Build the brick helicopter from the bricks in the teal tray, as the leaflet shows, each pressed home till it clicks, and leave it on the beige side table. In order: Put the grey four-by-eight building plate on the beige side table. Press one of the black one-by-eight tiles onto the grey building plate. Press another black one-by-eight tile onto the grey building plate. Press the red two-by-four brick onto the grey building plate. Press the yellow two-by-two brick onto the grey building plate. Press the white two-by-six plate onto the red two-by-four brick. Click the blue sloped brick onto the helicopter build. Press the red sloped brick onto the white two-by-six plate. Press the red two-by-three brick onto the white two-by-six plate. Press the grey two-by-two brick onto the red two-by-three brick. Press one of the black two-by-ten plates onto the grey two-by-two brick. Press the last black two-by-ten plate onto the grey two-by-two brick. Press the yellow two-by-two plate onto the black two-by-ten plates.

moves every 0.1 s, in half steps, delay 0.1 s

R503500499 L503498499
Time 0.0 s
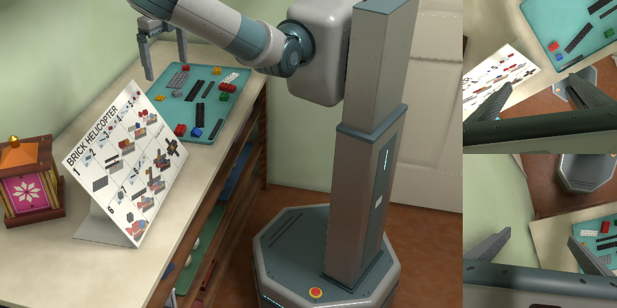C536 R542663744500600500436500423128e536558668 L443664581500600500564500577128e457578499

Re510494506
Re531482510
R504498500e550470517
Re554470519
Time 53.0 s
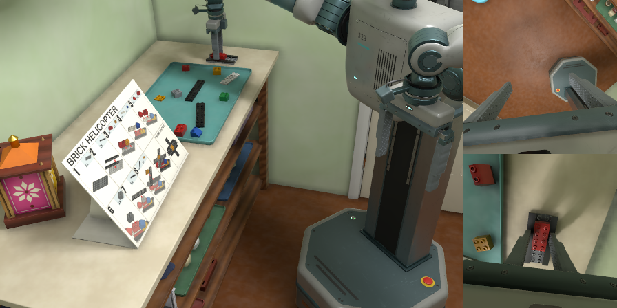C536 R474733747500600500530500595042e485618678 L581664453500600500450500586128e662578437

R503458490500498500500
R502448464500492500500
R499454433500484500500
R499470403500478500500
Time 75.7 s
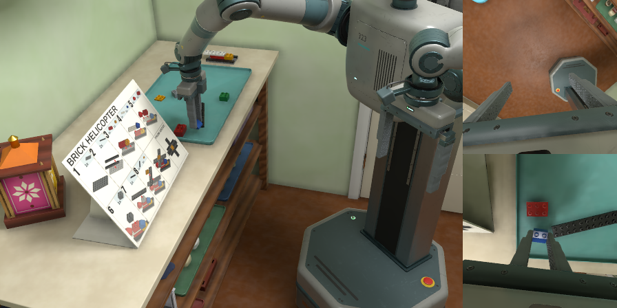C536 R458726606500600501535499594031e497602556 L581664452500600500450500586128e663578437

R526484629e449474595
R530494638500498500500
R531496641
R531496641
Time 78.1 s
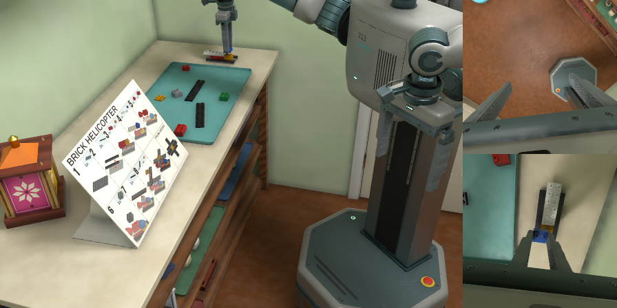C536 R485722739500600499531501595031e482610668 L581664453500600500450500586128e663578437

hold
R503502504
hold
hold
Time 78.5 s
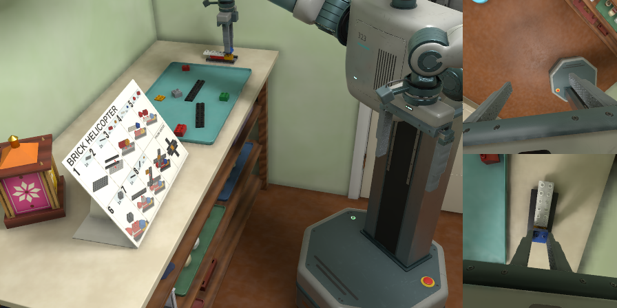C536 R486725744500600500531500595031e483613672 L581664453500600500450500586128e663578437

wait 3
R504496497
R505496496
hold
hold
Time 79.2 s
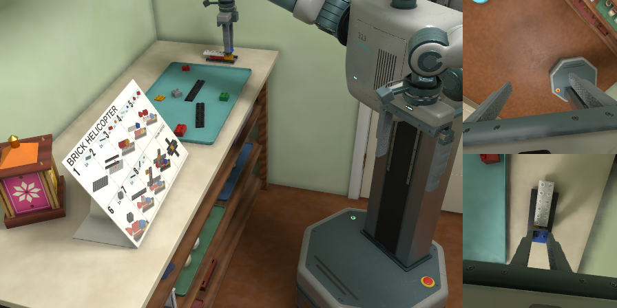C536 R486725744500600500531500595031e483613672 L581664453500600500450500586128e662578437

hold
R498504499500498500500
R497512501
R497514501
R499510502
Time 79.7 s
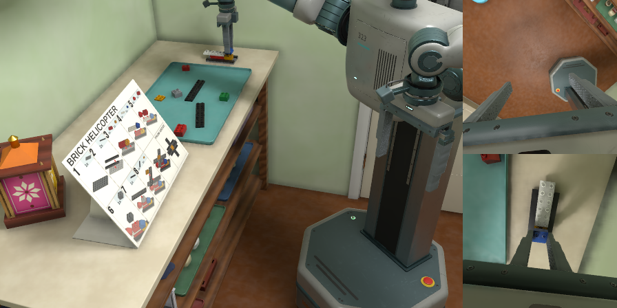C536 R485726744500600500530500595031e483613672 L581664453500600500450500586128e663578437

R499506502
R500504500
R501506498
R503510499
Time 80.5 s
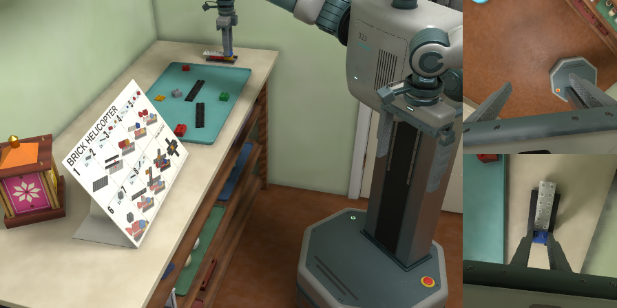C536 R485729744500600500530500595031e483615673 L581664453500600500450500586128e662578437

R503510499
R503498499
R503494499
hold
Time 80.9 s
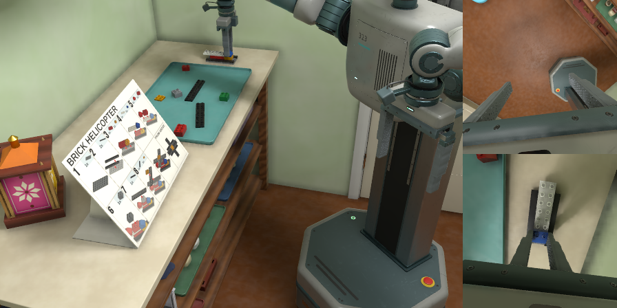C536 R485729744500600501530499595031e483615673 L581664453500600500450500586128e662578437

hold
hold
hold
hold
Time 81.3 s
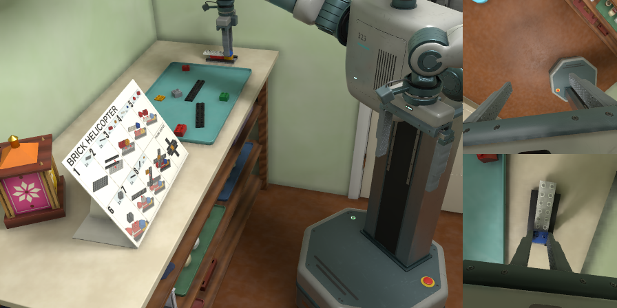C536 R485729744500600500530500595031e483615673 L581664453500600500450500586128e662578437

R502498501500500500511
hold
hold
hold
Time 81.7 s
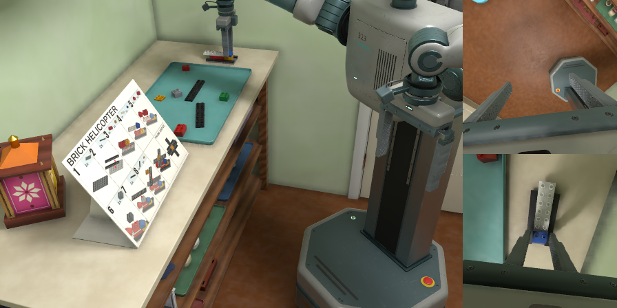C536 R485729744500600500530500595042e483615673 L581664453500600500450500586128e663578437

R503496499
R499480497500504500500
R491456495500508500500
R476448489502520501500
R461458483500534500500
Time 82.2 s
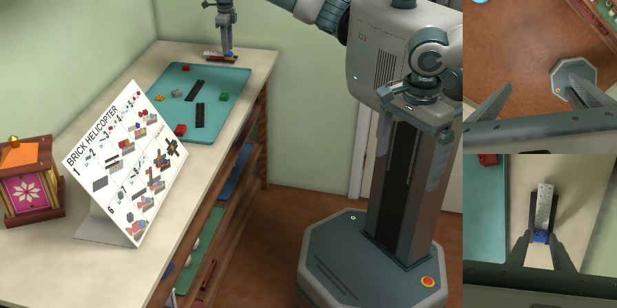C536 R484725744500600500533500594042e483614672 L581664453500600500450500586128e663578437

R449476481500544500500
R443490480500548500500
R440498480500548500500
R441502479500548500500
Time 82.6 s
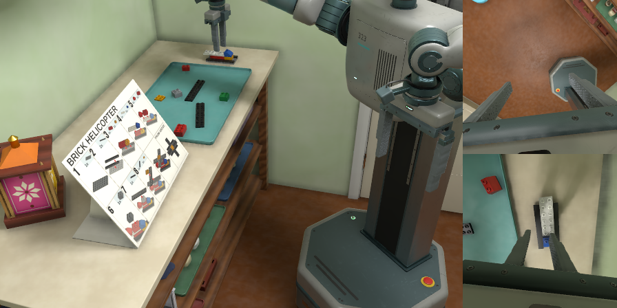C536 R475721740500600500555500583042e480614666 L581664453500600500450500586128e662578437

R441502479499548502500
R441502479501550503500
R443502480501550503500
R442504477500550500500
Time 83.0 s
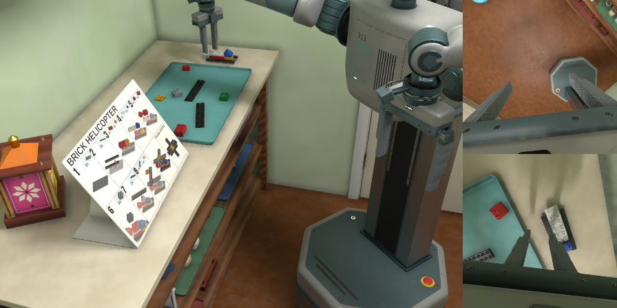C536 R466722737500600500574500567042e476618662 L581664453500600500450500586128e663578437

R441504479500548500500
R441504479500548500500
R443504480500548500500
R441504479499550502500
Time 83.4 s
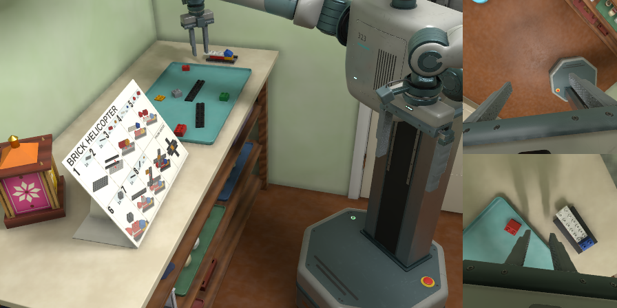C536 R454723733501600500592499540042e474623658 L581664453500600500450500586128e663578437

R441506479501550503500
R441510479501550503500
R449516481500542500500
R460524485500534500500
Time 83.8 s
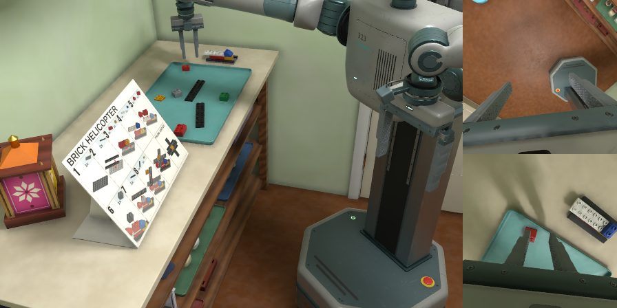C536 R444725729500600500599500511042e472628655 L581664453500600500450500586128e663578437

R475522491500522500500
R489514496
hold
hold
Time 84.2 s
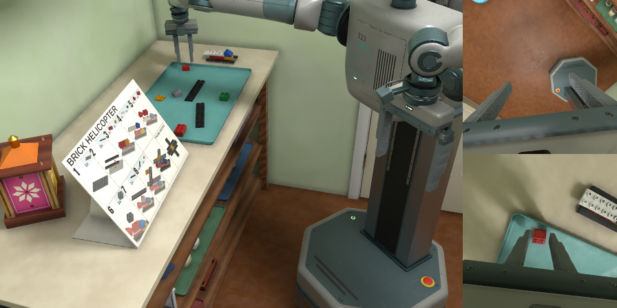C536 R440728728501600500600499499042e471633654 L581664453500600500450500586128e663578437

hold
R501508498
R500520500
R500530500500502500500
R502530501
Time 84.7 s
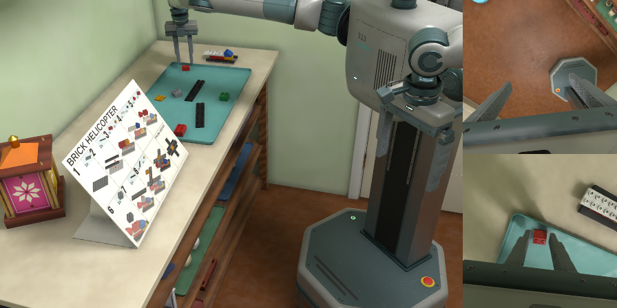C536 R439729728500600500600500499042e471635655 L581664453500600500450500586128e663578437

R500522500
R501512498
R503504499
R503500499
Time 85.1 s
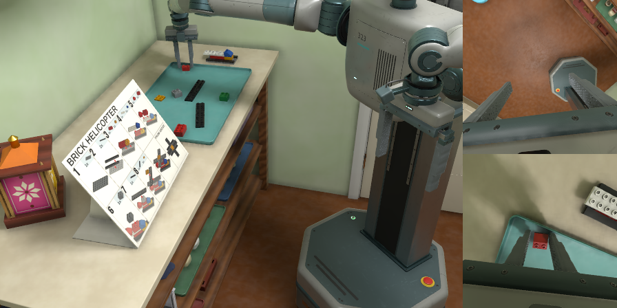C536 R439734728501600500600499498042e471638656 L581664453500600500450500586128e663578437

hold
hold
hold
R503496499500500500460
R503496499500500500460
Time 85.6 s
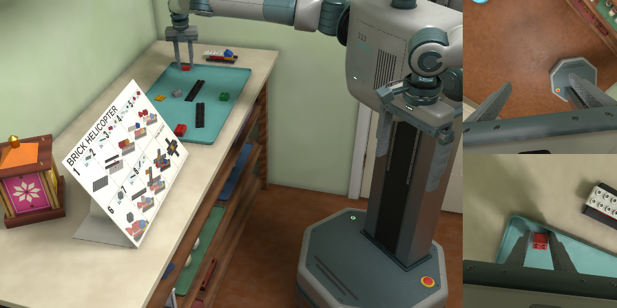C536 R439735728501600500600499498042e471638656 L581664453500600500450500586128e663578437

R503496499501500503460
hold
R503484499
R502458501500504500500
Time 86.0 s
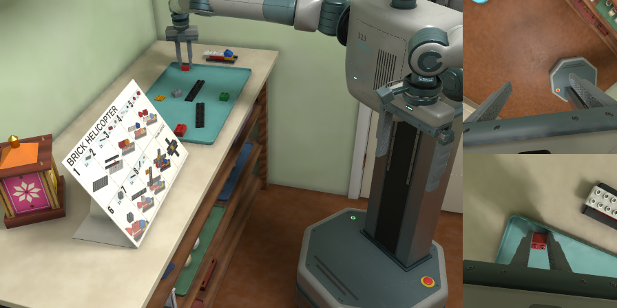C536 R439735728500600500600500498031e471637655 L581664453500600500450500586128e663578437

R509444505500512500500
R515446511500526500500
R522458514500538500500
R523470517500544500500
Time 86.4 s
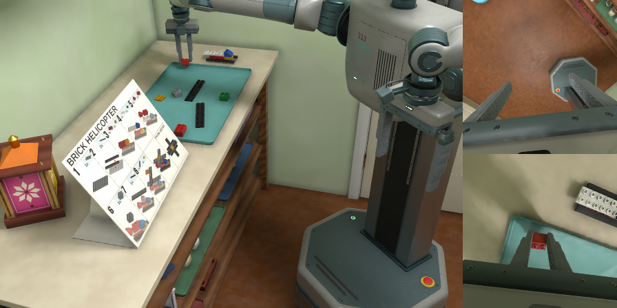C536 R440727729499600500599501489031e471633655 L581664453500600500450500586128e663578437

R524478518498546499500
R523484520500546500500
R525486521500546500500
R524488518500546500500
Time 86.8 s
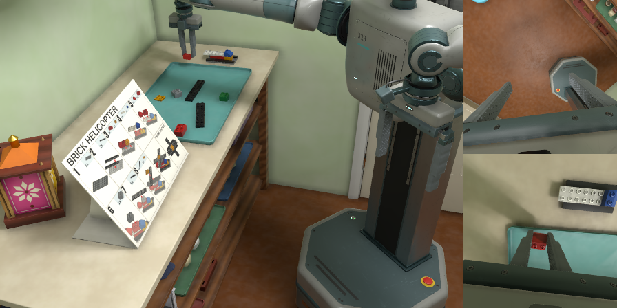C536 R444724732500600500593500463031e472632656 L581664453500600500450500586128e663578437

R524490518500546500500
R524490518500546500500
R524492518500546500500
R524492518500546500500
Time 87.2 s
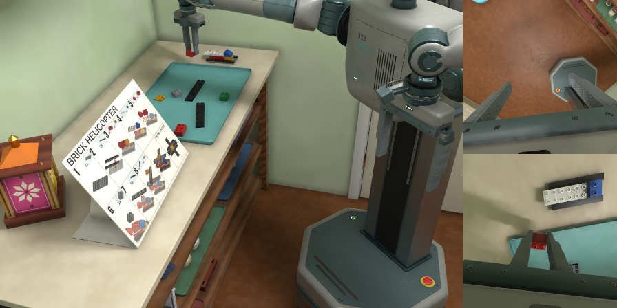C536 R448722736500600500579500439031e472632658 L581664453500600500450500586128e663578437

R524492518500546500500
R524490518500546500500
R524490518500546500500
R524492518500546500500
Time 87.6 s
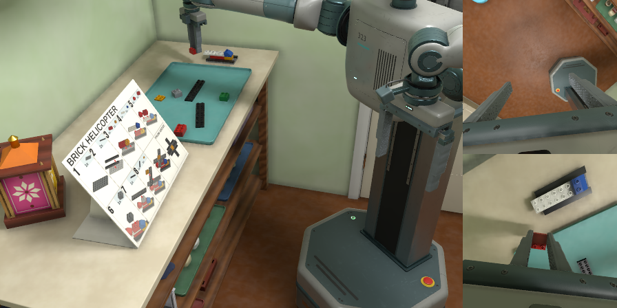C536 R451722738500600500563500422031e473633660 L581664453500600500450500586128e663578437

R526492519500546500500
R526492519500546500500
R524492518500546500500
R524492518500544500500
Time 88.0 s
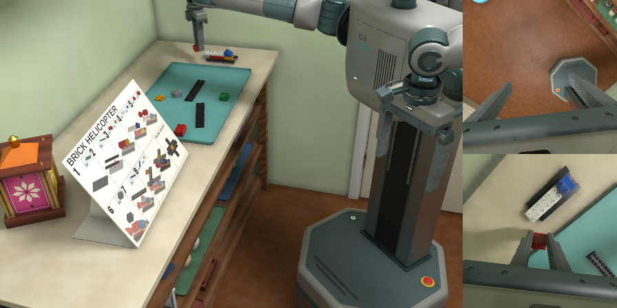C536 R455720742500600500536500407031e474633662 L581664453500600500450500586128e663578437

R524492518500544500500
R524492518500546500500
R524494518500546500500
R524494518500546500500
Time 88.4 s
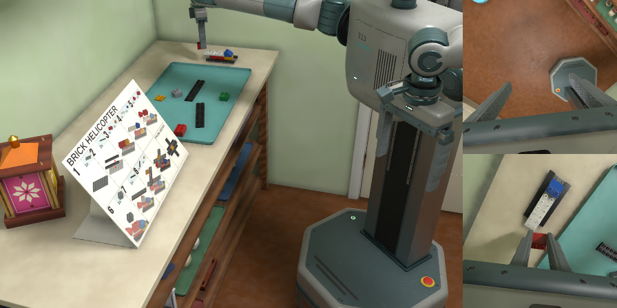C536 R459720745500600500510500400031e475634664 L581664453500600500450500586128e663578437

R524496518500546500500
R524500518500546500500
R523506517500542500500
R520516513500534500500
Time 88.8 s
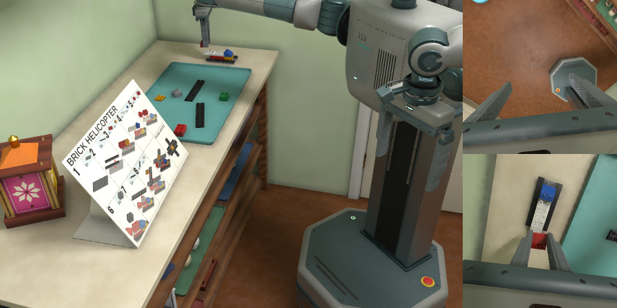C536 R462720749500600500483500402031e476634667 L581664453500600500450500586128e663578437

R513518510502522501500
R507512504502512501500
hold
hold
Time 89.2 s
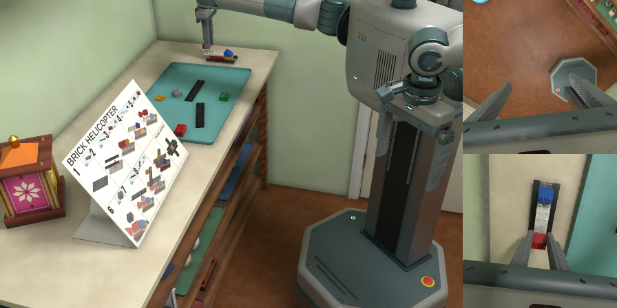C536 R464723750500600500470500405031e477636669 L581664453500600500450500586128e663578437

hold
R503504499
R503512499500498500500
R503516499
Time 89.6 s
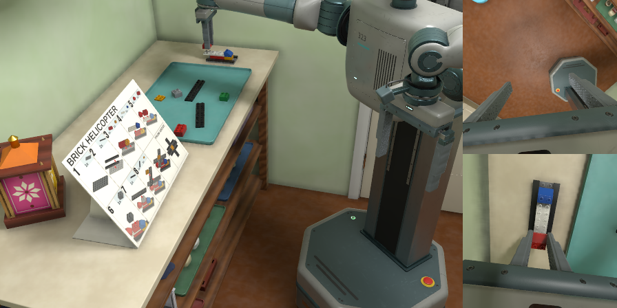C536 R464723750500600500470500405031e477637668 L581664453500600500450500586128e663578437

R503518499
R503514499
R503510499
R503508499
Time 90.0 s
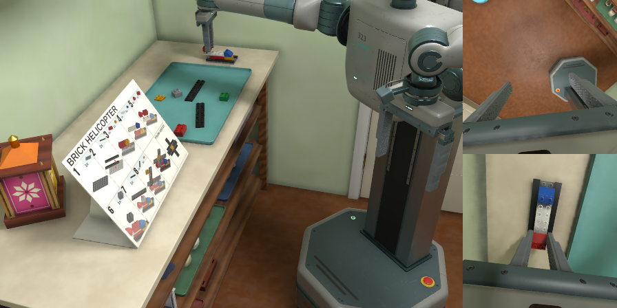C536 R464726750500600500471500404031e477638669 L581664453500600500450500586128e663578437

R503508499
R503514499
R503520499
R503520499
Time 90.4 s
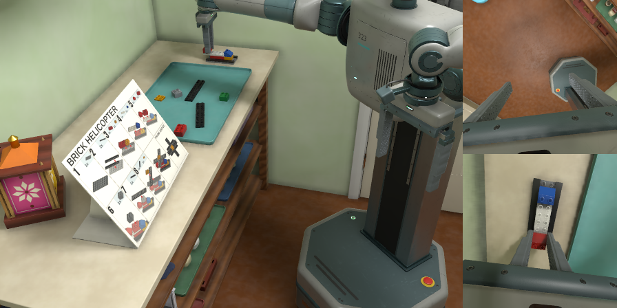C536 R464728750500600501471501404031e477639669 L581664453500600500450500586128e663578437

hold
R502508501
R502502501
R502500501
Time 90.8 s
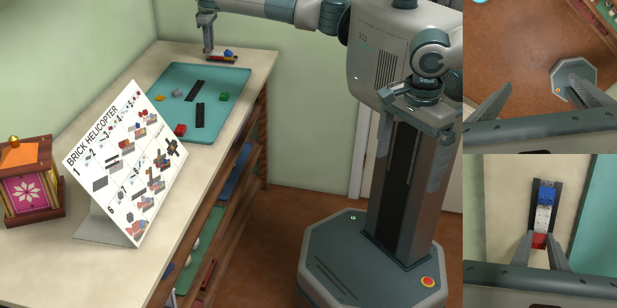C536 R464728750500600500471500404031e477639669 L581664453500600500450500586128e662578437

hold
hold
hold
R502512501
R502522501
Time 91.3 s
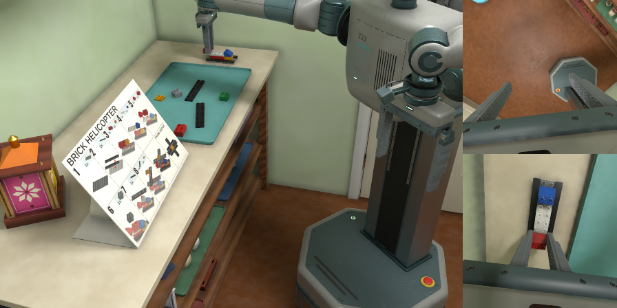C536 R464728750500600500471500404031e477639669 L581664453500600500450500586128e663578437

R502524501
R502522501
R502512501
R502502501
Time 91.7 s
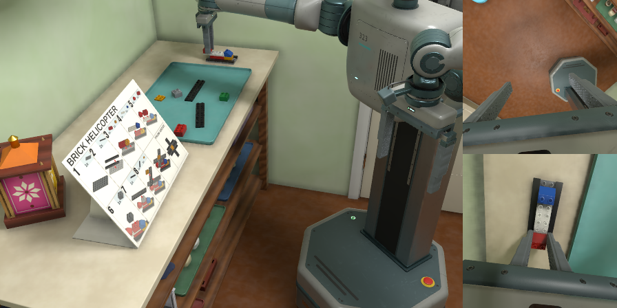C536 R464728750500600500471500404031e477640670 L581664452500600500450500586128e662578437

R502500501
hold
hold
hold
R503498499
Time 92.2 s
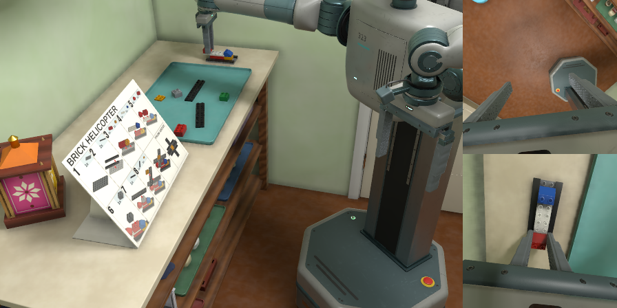C536 R464728750500600500471500404031e477639669 L581664453500600500450500586128e663578437

hold
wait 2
R503498499500500500511
hold
hold
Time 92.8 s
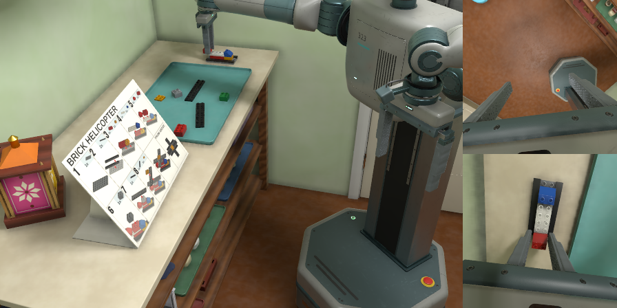C536 R464728750500600500471500404042e477639669 L581664453500600500450500586128e663578437

R502498501
R502496501
R502474497500498500500
R502450488500496500500
R496442459500486500500
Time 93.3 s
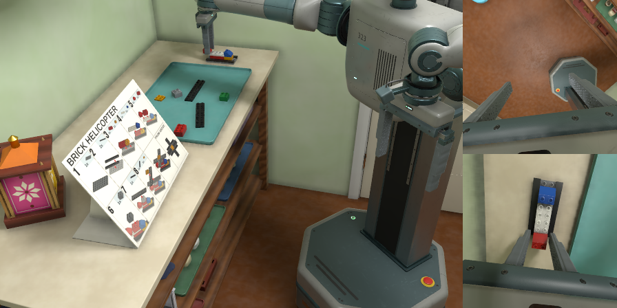C536 R464728750500600500471500404042e477639669 L581664453500600500450500586128e663578437

R490454423500476500500
R483474390500466500500
R483490371500458500500
R481498361498456499500
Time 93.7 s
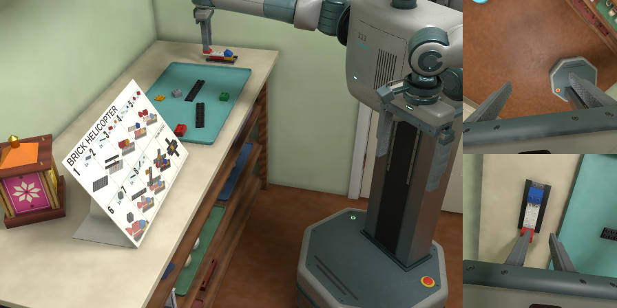C536 R463720740500600500482500402042e472632658 L581664453500600500450500586128e663578437

R482502360498454499500
R482502360498454499500
R480504359500454500500
R480504359500454500500
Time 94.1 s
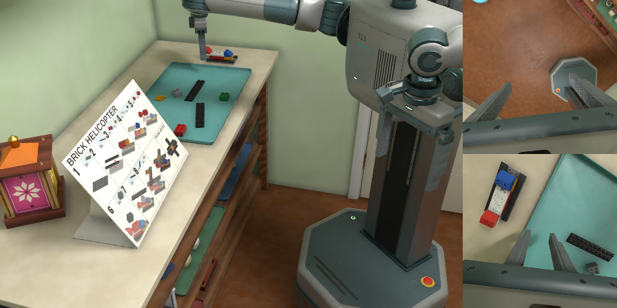C536 R459720716499600500509500400042e467628636 L581664453500600500450500586128e663578437

R480504359498454499500
R480504359499454497500
R480504359499454497500
R480504359498454499500
